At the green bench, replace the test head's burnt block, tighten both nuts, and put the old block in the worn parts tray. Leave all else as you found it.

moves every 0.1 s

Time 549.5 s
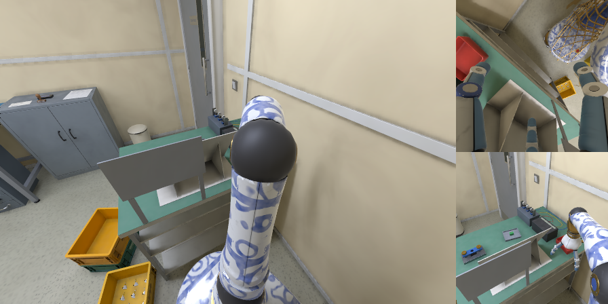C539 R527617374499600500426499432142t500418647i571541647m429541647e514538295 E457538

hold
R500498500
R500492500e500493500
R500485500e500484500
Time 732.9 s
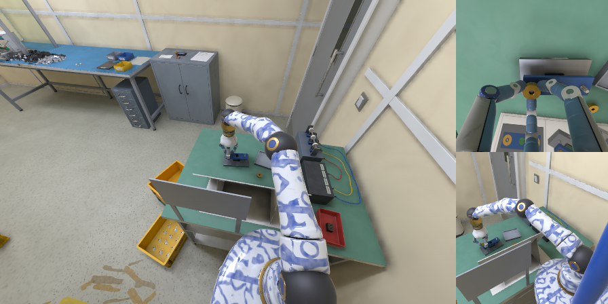C549 R501674398500600499584499445023t500480646i516509646m482509646e542590331 E511549

hold
R500500500500497500500t500509496i488494494m512492494
R500500500500492500500t500503498i496498498m504497498
R499500499500482500500t500499500i501500500m499500500
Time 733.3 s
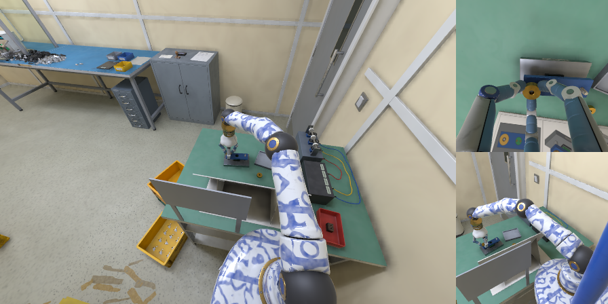C549 R502674398500600499588499453025t500479646i516510647m481510647e542590331 E511549

R499499499500471500500t500499500i501500500m499501500
R500499500500458500500t500498500i502500500m499501500
R500500500500448500500t500498500i502500500m498501500e507506502
R500500500500444500500t500496500i505502499m496502500
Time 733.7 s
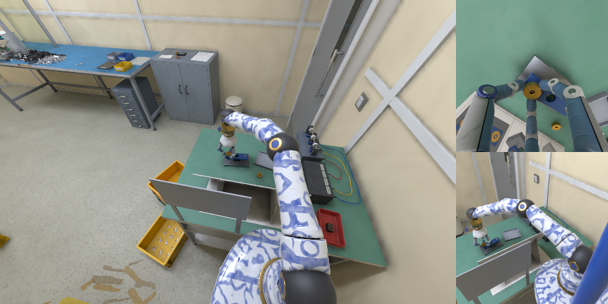C549 R502674398501600500599499517030t500477646i519511647m479511647e543592331 E511549

R501500500500443500500i505502499m497502500
R500500500500443500500t500497500i504502500m498502500e506507502
R500500500500444500500
R500500500500443500500
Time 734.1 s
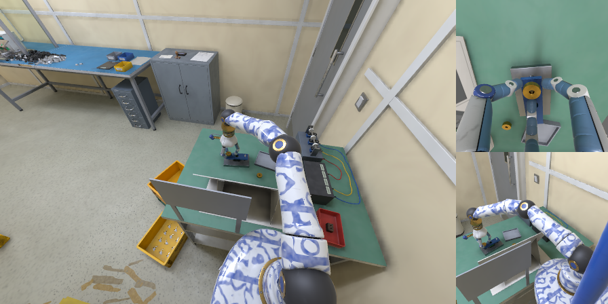C549 R502675398501600501553499585037t500473646i523513646m477513647e546594332 E511549

R500500500500443500500m500501500
R500500500500444500500e505508502
R500500500500444500500
R500500500499443500500
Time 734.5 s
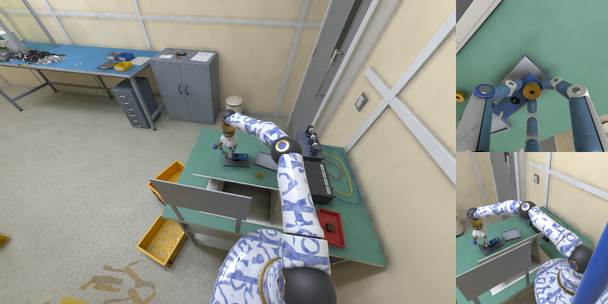C549 R503675398500600501471499596038t500473646i524514647m477514647e548597332 E511549

R500499500500443500500
R500500500500443500500e504507501
R500500499500444500500
R500500500500444500500
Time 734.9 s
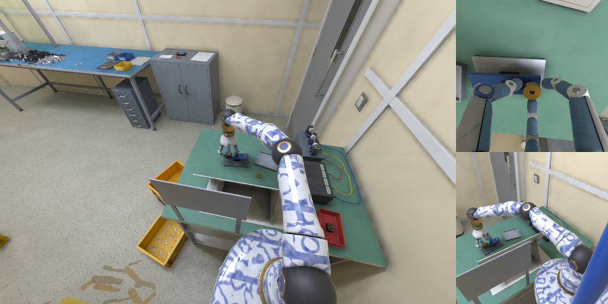C549 R503675399499600500409499542038t500473646i524514647m477514647e549599333 E511549

R500500500500443500500e502506501
R501500500500443500500
R501500499500444500500
R500499499500444500500e502505501
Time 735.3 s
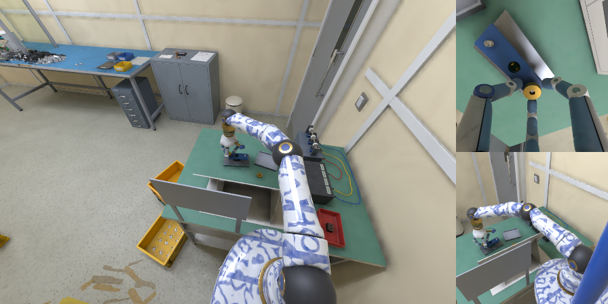C549 R502674399499600500408499460038t500473646i524514647m477514647e550601333 E511549

R500500499500443500500
R500500500501443500500
R500500500501443500500e502504501
R500499500500443500500
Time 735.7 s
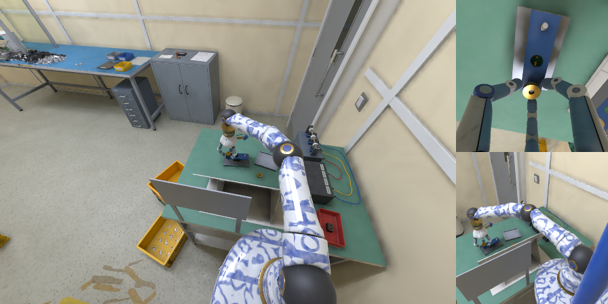C549 R502674399499600499470499405038t500473646i524514647m477514647e551603334 E511549

R500500500500446500500e500506502
R500500500500456500500
R500500500500467500500
R500499500501480500500
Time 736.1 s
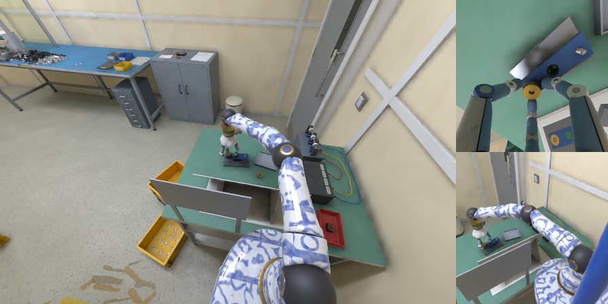C549 R501674398500600499529499404038t500473646i524514647m477514647e551605334 E511549

R500499500501489500500
R500500500
hold
hold
hold
